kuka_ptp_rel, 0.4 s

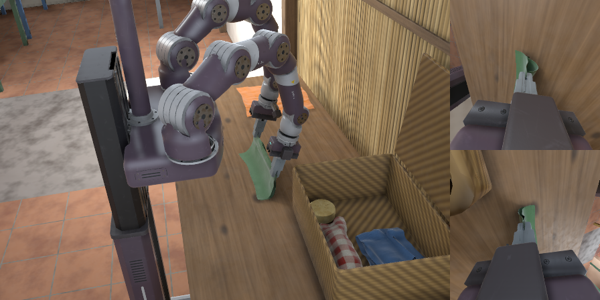R joints -39 65 19 77 20 34 109, 325 78 97, -31 0 -95, -95 -3 31, 3. L joints 24 52 36 84 -17 26 84, 316 333 98, -32 -1 -95, 95 2 -32, 3. Torso joints 885. Base. Camera 52 -1151 1011, 8 84 -54, 99 -14 -8

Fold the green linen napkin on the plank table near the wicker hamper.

R: PTP_REL {A1 1.32, A2 5.34, A3 -2.22, A4 -5.80, A5 -2.52, A6 2.24, A7 1.32}
R: GRIP(5.7)
L: PTP_REL {A1 -0.98, A2 5.22, A3 -2.26, A4 -5.31, A5 2.58, A6 1.70, A7 -1.66}
L: GRIP(5.3)
